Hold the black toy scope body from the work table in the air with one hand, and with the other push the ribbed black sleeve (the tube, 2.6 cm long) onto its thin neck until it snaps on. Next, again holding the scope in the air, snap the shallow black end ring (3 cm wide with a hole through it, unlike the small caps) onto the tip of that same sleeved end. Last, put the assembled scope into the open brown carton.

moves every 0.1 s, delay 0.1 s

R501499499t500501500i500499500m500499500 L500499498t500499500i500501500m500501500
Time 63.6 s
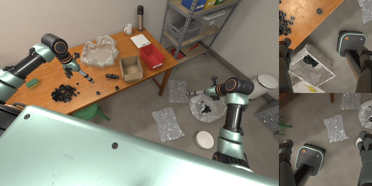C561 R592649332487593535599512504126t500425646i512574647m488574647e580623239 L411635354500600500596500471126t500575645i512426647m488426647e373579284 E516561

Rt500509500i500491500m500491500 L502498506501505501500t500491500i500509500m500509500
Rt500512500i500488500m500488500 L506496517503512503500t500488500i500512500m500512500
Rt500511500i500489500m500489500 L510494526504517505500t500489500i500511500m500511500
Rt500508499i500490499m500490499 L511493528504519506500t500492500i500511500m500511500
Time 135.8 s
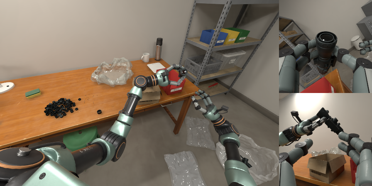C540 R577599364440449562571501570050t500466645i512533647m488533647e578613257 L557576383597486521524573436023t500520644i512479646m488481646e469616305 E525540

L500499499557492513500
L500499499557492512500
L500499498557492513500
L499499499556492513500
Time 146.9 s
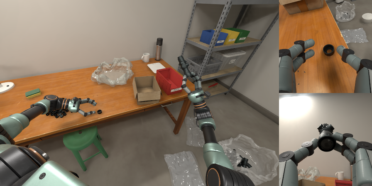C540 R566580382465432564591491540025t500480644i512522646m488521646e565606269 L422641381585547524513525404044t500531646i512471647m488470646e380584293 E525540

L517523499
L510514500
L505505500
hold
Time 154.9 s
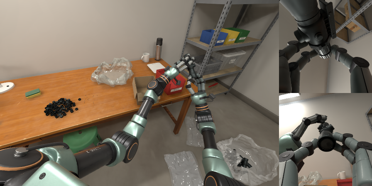C540 R572580379475429566591507541025t500479644i512522646m488521646e563610264 L563562397572450547479549585033t500519648i512459647m488478649e482611302 E525540

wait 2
Lt500494499m500510498
Lt500499500m500502500
Lt500501500i500499500m500499500
Lt500502499i500497500m500498499
Lt500503499i500496500m500497499
Lt500506499i500494500m500494499
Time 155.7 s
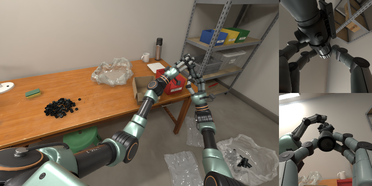C540 R572579379475429566591507541025t500479644i512522646m488521646e563610264 L563562397573450547479549585037t500521648i512458647m488476649e482612302 E525540

Lt500518498i500487500m500486498
Lt500515498i500490500m500488498
Li500495500m500493499
Lt500502499i500502499m500498499
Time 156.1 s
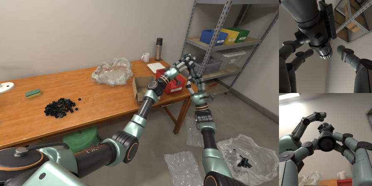C540 R572579379475429566591506541025t500479644i512522646m488521646e563610264 L563562397573450547479549585061t500535646i512448647m488466647e482612302 E525540

Li500505500
Li500506500m500501500
Li500507500
Li500507500
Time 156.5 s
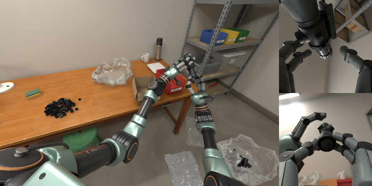C540 R572579379475429566591506541025t500479644i512522646m488521646e563610264 L563562397573450547479549585062t500537645i512452647m488464647e482612302 E525540

Li500507500
Li500507500
Li500507500
Li500506500
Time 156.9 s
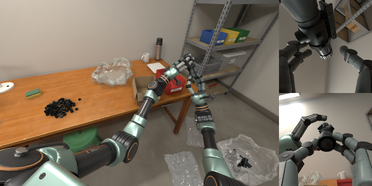C540 R572579379475429566591506541025t500479644i512522646m488521646e563610264 L563562397573450547479549585058t500537645i512460647m488465647e482612302 E525540

hold
Li500502500
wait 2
R498499496501499499500 L494497499500501501500
R492503490502495495500 L478491499500503504500
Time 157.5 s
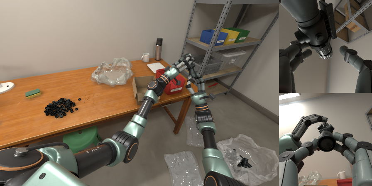C540 R572579379475429566591506541025t500479644i512522646m488521646e563610264 L563562397573450547479549585056t500537645i512464647m488465647e482612302 E525540

R487506485503490491500 L462486497500505508500
R485507483503488490500 L457488491500508512500
R485506484503489491500 L461495486499510514500
R486506484503490491500 L466502482498511515500
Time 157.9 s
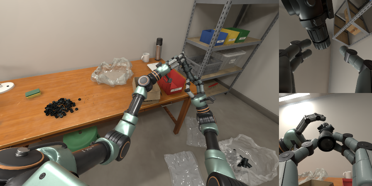C540 R567582374461430560586496551025t500479644i512522646m488521646e565611264 L551558396580458542480547586056t500537645i512464647m488465647e472615305 E525540

R486506484503490491500 L468506478498511516500
R486506485503489491500 L469508476498510516500
R485506485504489491500 L468507475498510516500
R485504485504489491500 L469508475497511515500
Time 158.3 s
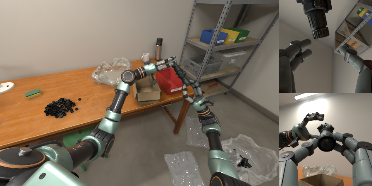C540 R561585368445434551576484563025t500479644i512522646m488521646e567610264 L538561388593478530482545588056t500537645i512464647m488465647e454617309 E525540

R485505484503490491500 L470508475497511515500
R486505485503490491500 L471508475497511515500
R485505485503489491500 L471509474497511516500
R485503485503489490500 L471510473497511516500
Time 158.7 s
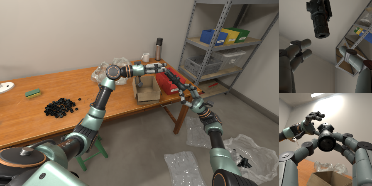C540 R555588362430440539564472572025t500479644i512522646m488521646e569608266 L525566378599500517485545588056t500537645i512464647m488465647e436614312 E525540

R484504485503489490500 L472511473496510516500
R484504485504489491500 L474511472496510515500
R485503486503490492500 L480512473496511515500
R489503489502493493500 L494514478496511515500
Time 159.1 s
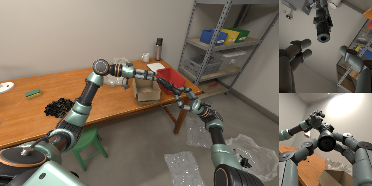C540 R548591357418449524547461579025t500479644i512522646m488521646e571604268 L514571367597523502487546588056t500537645i512464647m488465647e422608314 E525540

R493501492502495495500 L508513484496511514500
L516510491496509511500
R500499498 L514505496497506508500
L508502497499503505500
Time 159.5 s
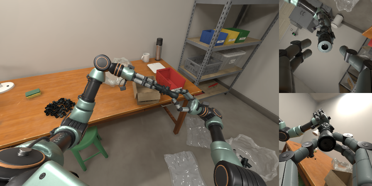C540 R544592354413454517538456581025t500479644i512522646m488521646e570603270 L514577360591540487491549587056t500537645i512464647m488465647e430607317 E525540

hold
hold
hold
L500500499500501499500t500495500i500505500m500505500
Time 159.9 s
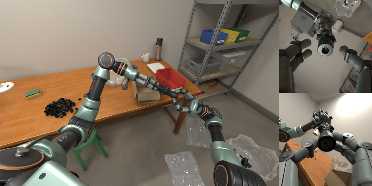C540 R544592354413454517538456581025t500479644i512522646m488521646e570603270 L516578359589544484491549586056t500537645i512464647m488465647e435607319 E525540

L500501499500501498500
Lt500495500i500505500m500505500
Lt500495500i500505500m500506500
Lt500495500i500505500m500506500
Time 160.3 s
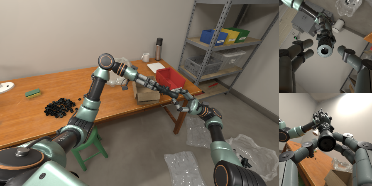C540 R544592354413454517538456581025t500479644i512522646m488521646e570603270 L516578359589542483493550586047t500533645i512469647m488469647e434607318 E525540

Lt500495500i500505500m500506500
Lt500495500i500505500m500506500
Lt500495500i500505500m500506500
Lt500495500i500505500m500506500
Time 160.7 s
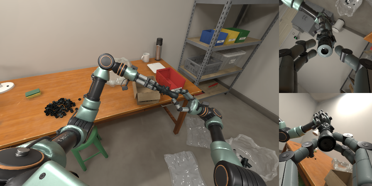C540 R544592354413454517538456581025t500479644i512522646m488521646e570603270 L516578359589542483493550586035t500527645i512474647m488475647e434607318 E525540

Lt500495500i500505500m500506500
Lt500495500i500505500m500506500
Lt500500499i500505500m500501499
Lt500501500i500506500
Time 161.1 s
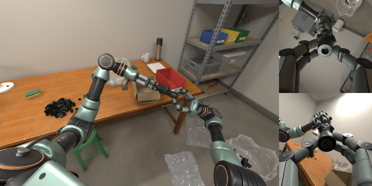C540 R544592354413454517538456581025t500479644i512522646m488521646e570603270 L516578359589542483493550586025t500522646i512480647m488480648e434607318 E525540

L503500498t500492498i500505499m500507498
L505501498t500478492i500513495m500517494
L507502498t500470486i500519491m500523491
L507502497t500469485i500522490m500525490
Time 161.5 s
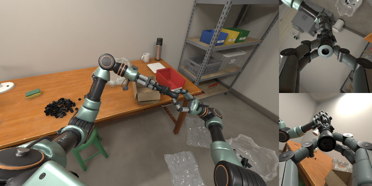C540 R544592354413455517538456581025t500479644i512522646m488521646e571603269 L516579359589542483493550587022t500521645i512483647m488481647e435608318 E525540

L507502497t500467483i500524489m500528488
L507503497t500465480i500527487m500531486
L508503497m500530486
L509504497
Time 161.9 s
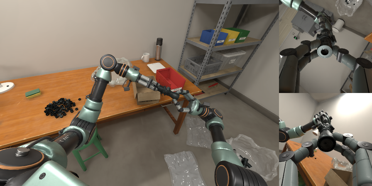C540 R545593354413455517539457581025t500479644i512521646m488520646e571603269 L518579359589542483493549587020t500520645i512483646m488482646e437608318 E525540

L510504497t500466481
Rt500533482i500471488m500473489 L510504497
hold
L506503497
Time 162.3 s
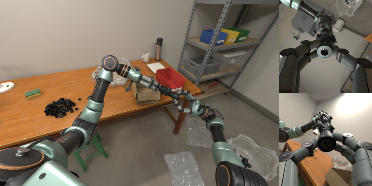C540 R546593353413455518539457581024t500479644i512521646m488520645e572603269 L520580359589542483493549587020t500519644i512483646m488482646e438609318 E525540

L502501497
L498499498
L496498499
L495497499
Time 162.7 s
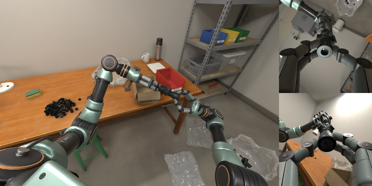C540 R546593354413454517539457581024t500480644i512522646m488521646e571603269 L519580359589542483493549587020t500519644i512483646m488482646e437609318 E525540

L495497500
L495496500
L494496500
L494496499t500470485i500523490m500527489
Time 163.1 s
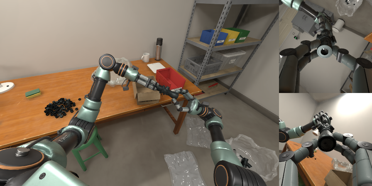C540 R544592354413454517538456581025t500480644i512522646m488521646e570603270 L516579359589542483493550586020t500519644i512483646m488481646e435608318 E525540

Lt500472486i500522490m500525489
Lt500469483i500525488m500528487
L498498500t500466480i500528486m500531485
hold
Lt500473487i500521491m500524490
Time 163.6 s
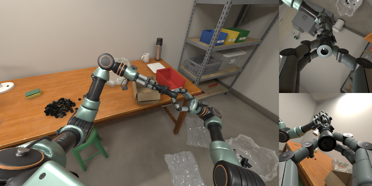C540 R543591354413454517538456581025t500480644i512522647m488521646e570603270 L515578359589542483493550586020t500519644i512483646m488481647e434607318 E525540

L500499499t500490497i500508498m500509498
L501499498t500501500i500499500m500499500
L501499498t500502500i500498500m500498500
R502500498499500500500 L498499500499500500500t500503499i500497499m500497499
R500499498494499498500 L484497505494499498500t500503499i500496499m500496499
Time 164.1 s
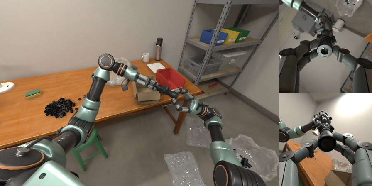C540 R544592354413454517539457581025t500480644i512522646m488521646e570603270 L516578359589542483493550586026t500522645i512480647m488479647e434607318 E525540

R499498499488498496500 L470495509489498496500t500513500i500486499m500487499
R498497500485498494500 L468497507492499497500t500512501i500486500m500488500
R498497501483498494500 L474500502498501498500t500509501i500490500
R499497501483498494500 L487503495505502500500
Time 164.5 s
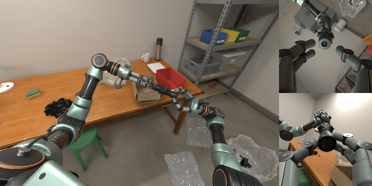C540 R544592354410461521535467588025t500480644i512522647m488521646e570606267 L507577362591537481493559581045t500532645i512470646m488469646e424604318 E525540

R500498501483498495500 L497504490510503502500
R500498501484498495500 L502503488513503502500
R499497502483498494500 L501501488514503502500
R498497502483498494500 L500499489513503502500
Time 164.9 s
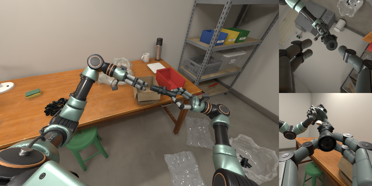C540 R543592356407474526530486594025t500480644i512522647m488521646e569608265 L504579360590540482496549587052t500535645i512466646m488466647e418603316 E525540

R498497502484498494500 L500497490513502502500
R499497502484497494500 L502496492513502502500
R499497503483497494500 L503496493513502503500
R498497504483498494500 L506498497513502503500
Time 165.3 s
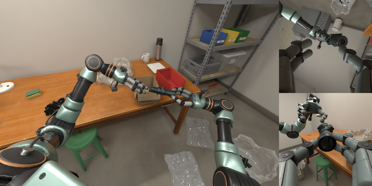C540 R542591357405489527527507596025t500480644i512522647m488521646e570606267 L504579357588545487498532595052t500535645i512466646m488466647e415603315 E525540

R498497504483498494500 L510502502513502502500
R498497503484498494500 L514505505513502501500
R498497504483498494500 L517508507514502502500
R498498504483498494500 L517508506513501502500
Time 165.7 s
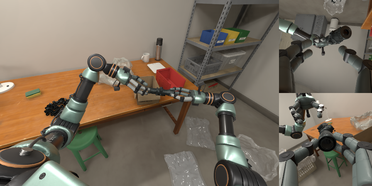C540 R542591359403503525525528593025t500480644i512522647m488521646e571602270 L507580358587550493500514599052t500535645i512466646m488466647e421605316 E525540

R498498504484498494500 L517507506513501502500
R498497504484497494500 L517506506513501503500
R497497504483497494500 L518506506513501502500
R497498505483498494500 L519508506511500502500
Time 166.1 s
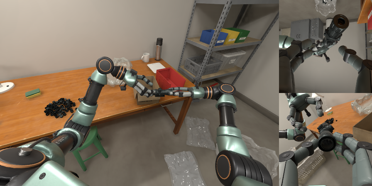C540 R541591362403517520525547584025t500480644i512522647m488521646e571594275 L514583361585553501502495600052t500535645i512466646m488466647e432610315 E525540

R497499505485498494500 L521510506510500501500
R499498502490499496500 L526513505507500501500
L530516504504500501500
L526514501502500501500
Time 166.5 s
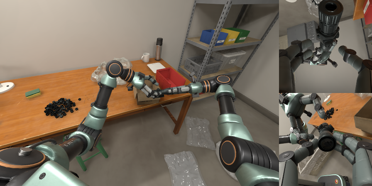C540 R540591364404527512527562574025t500480644i512522647m488521646e572583280 L523588364584553508503481598052t500535645i512466646m488466647e445614312 E525540

R500499498 L517509500
L507503499
hold
Rt500532483i500470486m500472487 L499499499
